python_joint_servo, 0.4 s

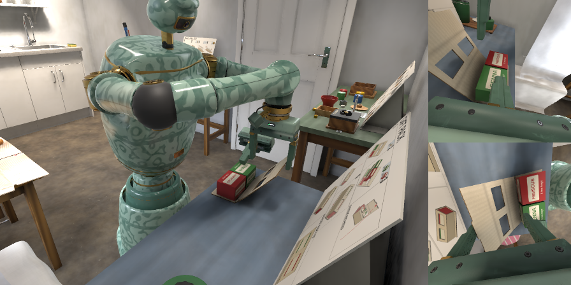R joints 113 23 -89 88 -122 115 -64, 558 -92 121, 0 -1 -100, -100 -2 0, 90. L joints 95 40 -102 115 132 -15 126, 456 -37 60, 1 -93 -36, -100 -2 0, 0. Torso joints 191. Base. Camera 750 -671 456, -48 76 -44, 84 54 2
right.servo_j([1.974, 0.409, -1.558, 1.541, -2.126, 2.015, -1.121])
right.gripper.move(0.090)
left.servo_j([1.654, 0.703, -1.789, 2.007, 2.303, -0.269, 2.205])
left.gripper.move(0.000)
torso.move(0.191)
base.move(0.000, 0.000, 0.000)

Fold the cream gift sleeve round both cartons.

right.servo_j([2.022, 0.473, -1.513, 1.748, -2.093, 2.080, -1.005])
left.servo_j([1.663, 0.698, -1.806, 2.003, 2.298, -0.268, 2.213])
